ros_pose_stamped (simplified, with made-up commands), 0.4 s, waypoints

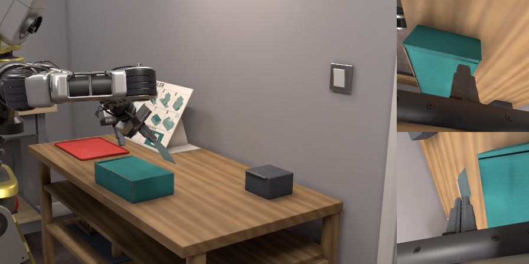R 472 -44 988, 69 12 -71, -70 -14 -70, 0. L 440 169 926, 8 -41 -91, 98 19 0, 0. Base. Camera -173 -1682 1423, 43 87 -23, 90 -44 1
right_pose: {position: {x: 0.4724, y: -0.0436, z: 0.9880}, orientation: {x: -0.713, y: 0.591, z: -0.244, w: 0.289}}
right_gripper: {position: 0.0000}
left_pose: {position: {x: 0.4404, y: 0.1689, z: 0.9258}, orientation: {x: 0.622, y: 0.753, z: -0.136, w: 0.167}}
left_gripper: {position: 0.0000}
base: {forward: 0.0000, left: 0.0000, turn_left: 0.000}

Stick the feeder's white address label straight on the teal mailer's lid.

right_pose: {position: {x: 0.4157, y: -0.0032, z: 0.9880}, orientation: {x: -0.722, y: 0.593, z: -0.227, w: 0.275}}
right_gripper: {position: 0.0004}
left_pose: {position: {x: 0.4403, y: 0.1689, z: 0.9253}, orientation: {x: 0.622, y: 0.753, z: -0.136, w: 0.166}}
base: {forward: 0.0001, left: 0.0000, turn_left: 0.000}
